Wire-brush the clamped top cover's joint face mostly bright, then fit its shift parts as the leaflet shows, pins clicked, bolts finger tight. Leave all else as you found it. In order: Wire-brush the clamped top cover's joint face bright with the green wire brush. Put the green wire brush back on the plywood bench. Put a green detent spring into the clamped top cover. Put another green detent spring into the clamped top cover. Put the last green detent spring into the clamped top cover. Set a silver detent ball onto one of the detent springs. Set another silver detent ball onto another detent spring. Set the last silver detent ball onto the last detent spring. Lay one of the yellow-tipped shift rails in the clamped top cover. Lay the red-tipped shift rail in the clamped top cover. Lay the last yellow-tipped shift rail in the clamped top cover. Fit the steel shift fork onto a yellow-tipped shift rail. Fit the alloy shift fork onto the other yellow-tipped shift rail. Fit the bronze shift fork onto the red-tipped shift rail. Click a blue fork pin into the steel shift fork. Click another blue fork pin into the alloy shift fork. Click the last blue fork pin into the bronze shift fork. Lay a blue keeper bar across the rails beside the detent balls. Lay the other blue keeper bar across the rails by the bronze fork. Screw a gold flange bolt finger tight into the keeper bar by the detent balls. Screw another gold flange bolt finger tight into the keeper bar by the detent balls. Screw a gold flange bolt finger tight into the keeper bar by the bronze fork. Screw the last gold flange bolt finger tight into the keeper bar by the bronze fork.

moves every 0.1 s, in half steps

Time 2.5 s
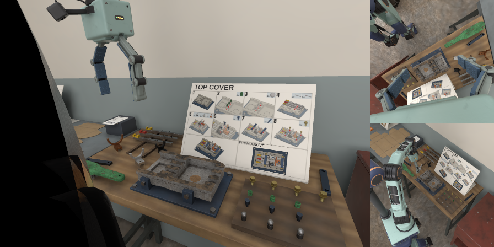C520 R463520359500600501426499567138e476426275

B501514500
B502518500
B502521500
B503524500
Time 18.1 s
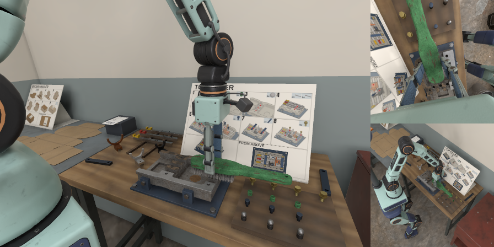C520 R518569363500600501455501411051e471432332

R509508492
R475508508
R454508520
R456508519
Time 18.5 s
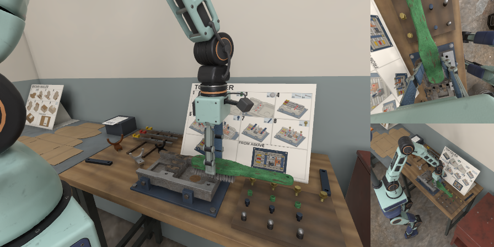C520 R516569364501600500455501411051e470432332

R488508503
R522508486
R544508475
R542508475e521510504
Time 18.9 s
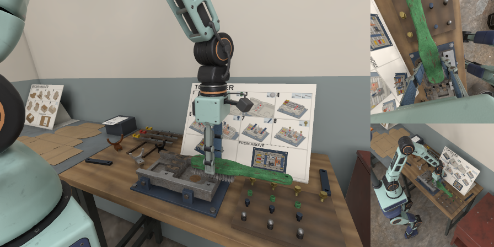C520 R518569363500600501455501411051e472432331

R508508492e501504508
R475508508
R452508521
R454508520
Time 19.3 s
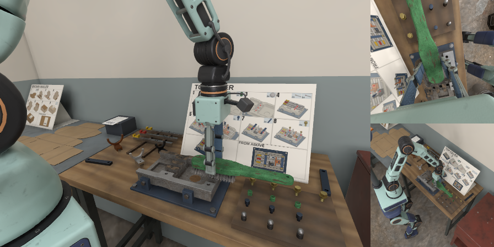C520 R516569364501600500455501411051e470432333

R479508507
R504508494
R519508488
R522506486
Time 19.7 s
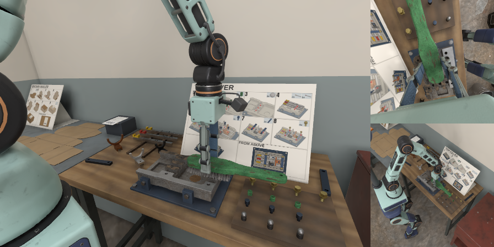C520 R515569365500600501455501411051e470432332

R517498495
R513490510
R521488543
R531496567
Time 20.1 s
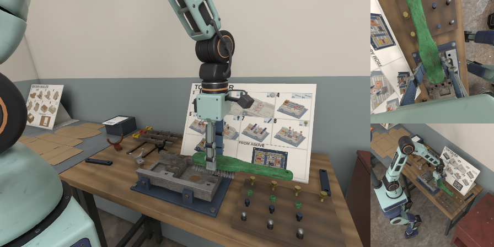C520 R519567368500600500455500411051e471433334

R526510556
R513518529
R503510507
hold
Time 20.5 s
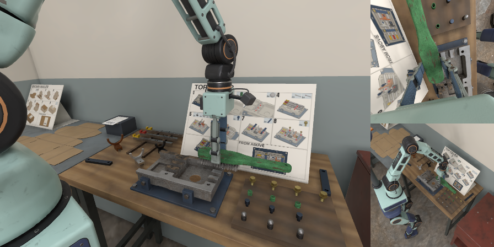C520 R523569376500600500455500411051e474437339

hold
R488508507
R471510515
R446510526
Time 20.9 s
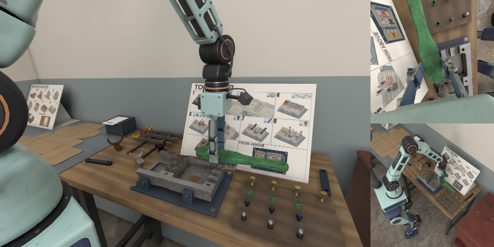C520 R521569377501600500454500411051e473436339

R424510535e462494518
R402508545
R390508552
R384508554
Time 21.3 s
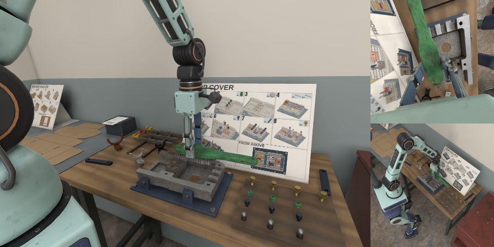C520 R502569387501600500455501411051e463434343

R387508551
R398508546
R413508540
R436508528
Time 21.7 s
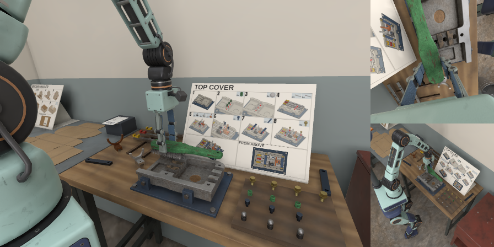C520 R481569398501600500455501411051e453434346

R461508515
R490508502
R517508488
R551508472
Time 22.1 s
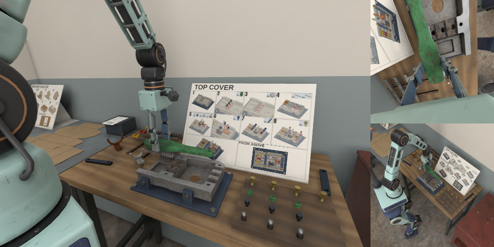C520 R477569399500600501455501411051e453434346

R578508458e530504494
R597508447
R607508441
R615508438
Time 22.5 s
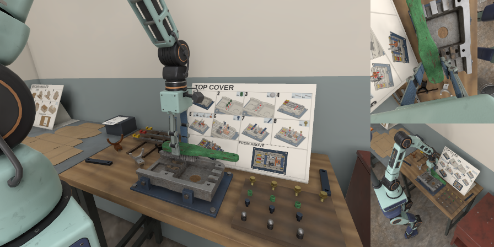C520 R497569390500600501455501411051e461434343

R614508440
R603508445
R590508450
R565508463
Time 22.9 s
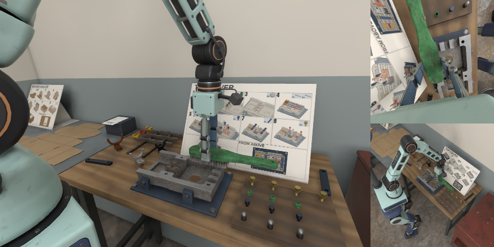C520 R518569378499600501455501411051e472436339

R538508477
R508508492
R479508507
R447508523e470496517
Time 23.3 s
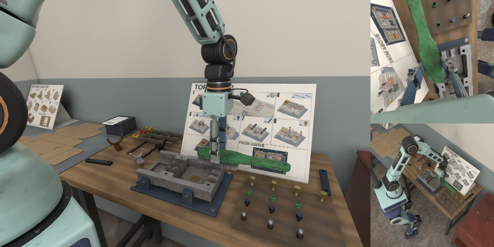C520 R523569376500600501454501411051e473436339

R420508537e459494520
R402508545e453492518
R389508550e450494520
R383508553
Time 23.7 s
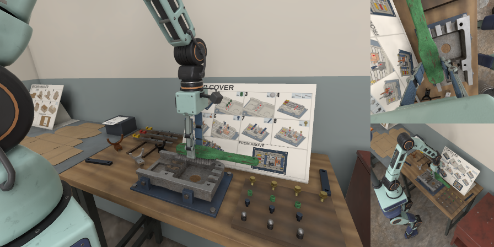C520 R503569387501600500454501411051e463434343

R384508554
R394508548
R409508541
R436508528
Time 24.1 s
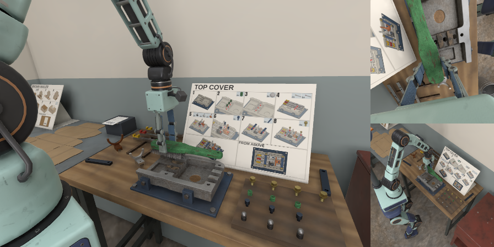C520 R481569398501600500454501411051e453434346

R459506516
R482498499
R502492475
R534490427
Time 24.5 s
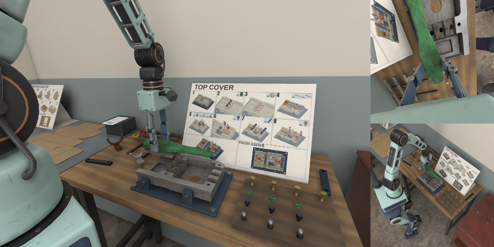C520 R476569398500600500455500411051e452433345

R552494388
R540506411
R521516454
R525514476
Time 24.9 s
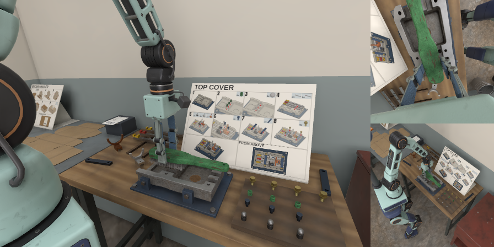C520 R484569380500600501455501411051e456429336

R538508477
R546508476e514508507
R540508481
R501508497
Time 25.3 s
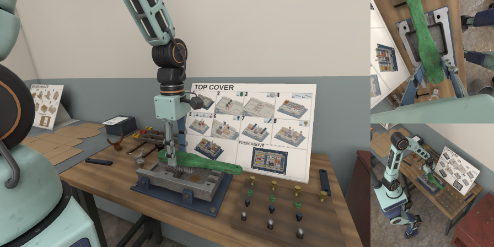C520 R492569376500600501455501411051e458429335

R465508515
R441508530
R445508528
R485508506
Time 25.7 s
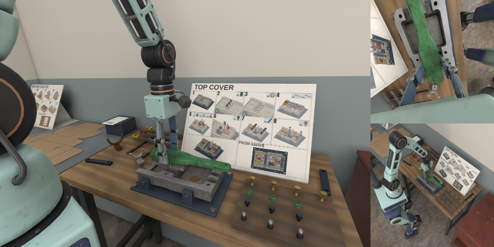C520 R485569380501600501454501411051e454429336

R528508484
R555508470
R552508473
R511508495
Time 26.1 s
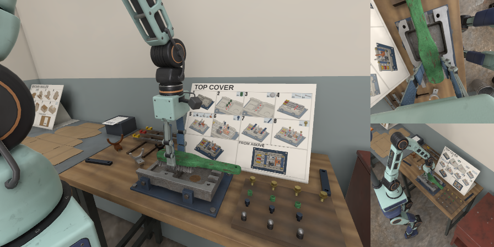C520 R492569376500600501455501411051e459429335

R468508516497500499500
R442508527
R446508526
R485508506
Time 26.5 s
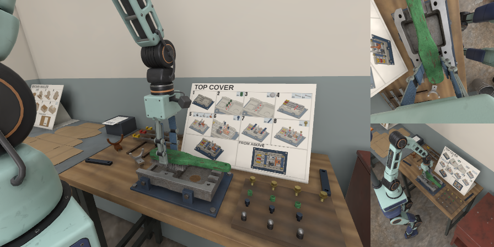C520 R484569380501600501455501411051e455429336

R529508485
R555508472
R552508473
R510508493
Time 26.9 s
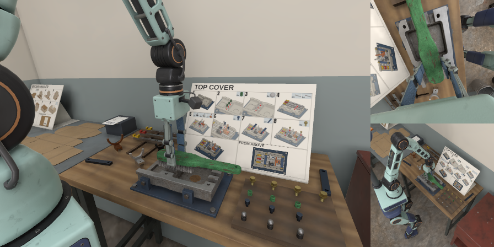C520 R492569376500600501455501411051e459429335

R468508516
R443508529
R444508526e473504518
R485508506
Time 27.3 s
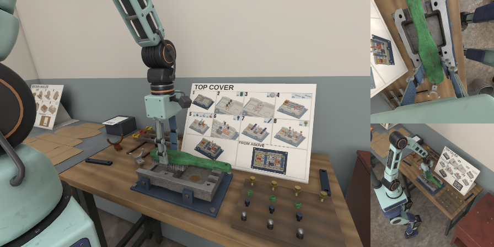C520 R484569380501600501455501411051e455429336

R528508484
R555508472
R554508473
R523508488
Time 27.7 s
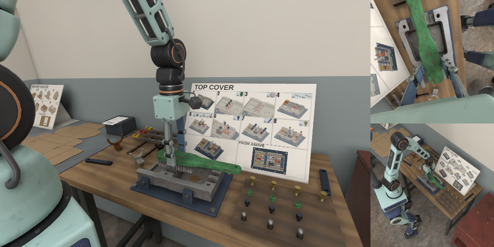C520 R492569376500600501455501411051e459429335

R491508504
R473508514
R470508515
R478508510
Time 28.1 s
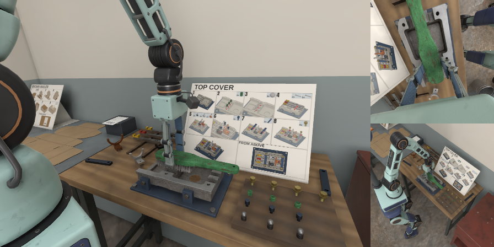C520 R489569377500600501455501411051e457429336

hold
hold
hold
R496492502
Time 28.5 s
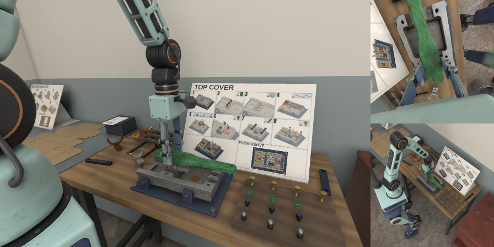C520 R488569378500600500455500411051e456429336

R490478502
R471468508
R443472514
R413484520
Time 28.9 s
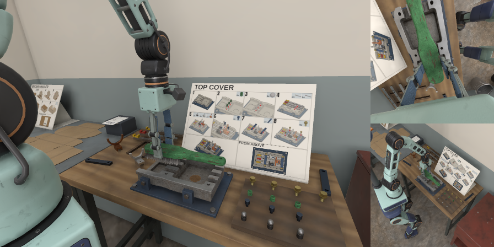C520 R479564380500600500455501411051e452427331

R394494522
R384498524
R380498525
R378498526
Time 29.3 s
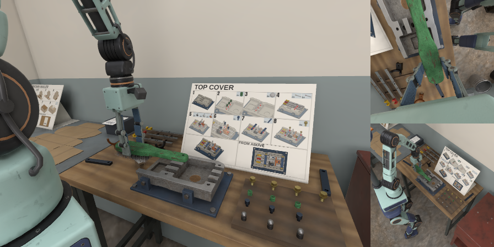C520 R454563385501600500455500411051e444426331

R377500527
R378500526e457506516
R380502525
R380510525
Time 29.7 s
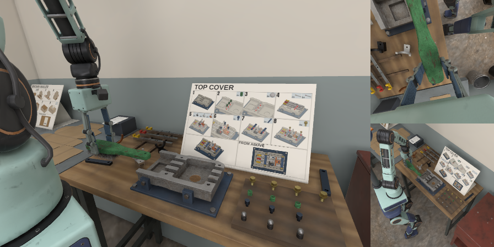C520 R427564391500600500455500411051e434427334

R387520525
R405536521500500500500
R427550516
R456556510
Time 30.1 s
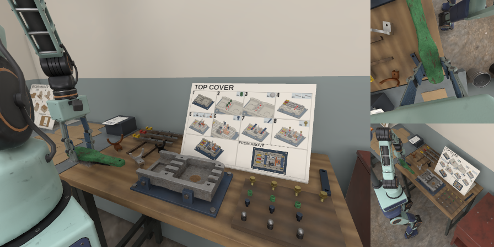C520 R407573395501600499455500411051e425433343

R480552504
R494542502
R498530501
R502516499
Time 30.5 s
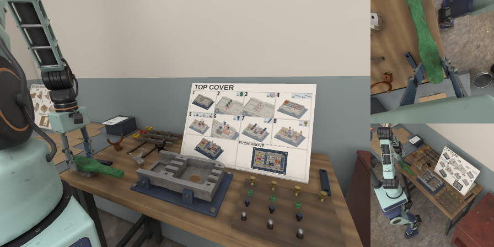C520 R406581396500600500455500411051e421438350

hold
hold
R500498500
hold
R500502500
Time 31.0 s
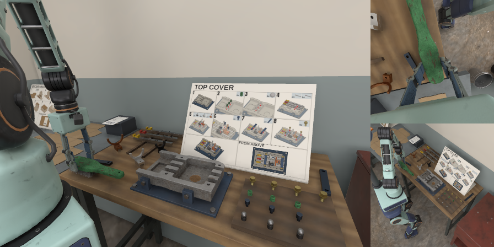C520 R406581396500600500455500411051e421438351

R500506500
R500508500
R500508500
R500508500
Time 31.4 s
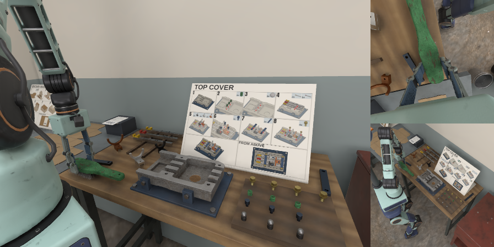C520 R406583396500600500455500411051e421439352

R500508500
hold
R500498500
hold
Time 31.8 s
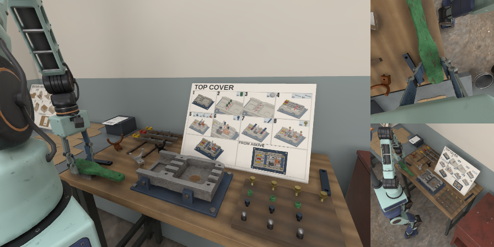C520 R406584396500600500455500411051e421439352

hold
R500500500
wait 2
R500500500500500500516
hold
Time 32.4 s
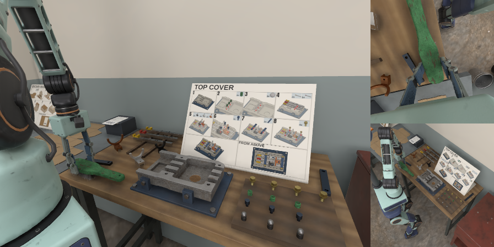C520 R406584396500600500455500411055e421439352

hold
hold
hold
hold
R500484500
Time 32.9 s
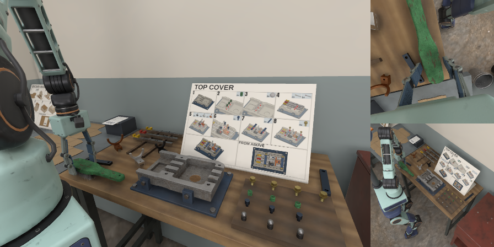C520 R406584396500600500455500411067e421439352

R502464499500500500460
R511444495500500500460
R525432492500500500460
R556430483500500500466
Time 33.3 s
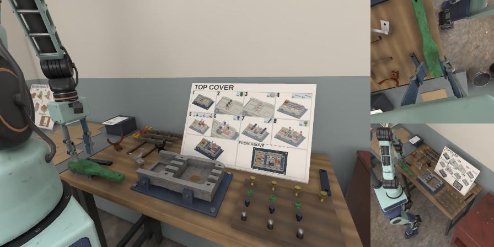C520 R410571394500600501455501411036e425433344

R585440474
R608462467
R617482463
R620494461
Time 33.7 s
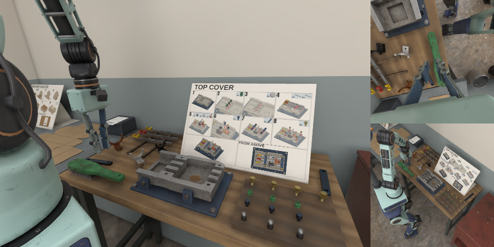C520 R434563387500600501455501411022e436426332

R623498462
R621500463
R621502463
R621500463
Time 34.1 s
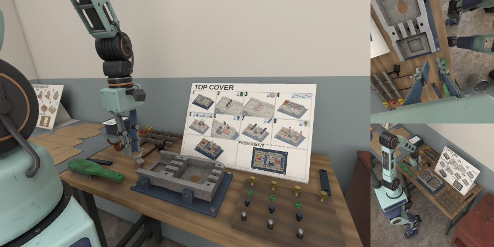C520 R461563379500600501455500411022e444424327

R625500461
R623500462500500500500e532504504
R624502464
R624502464
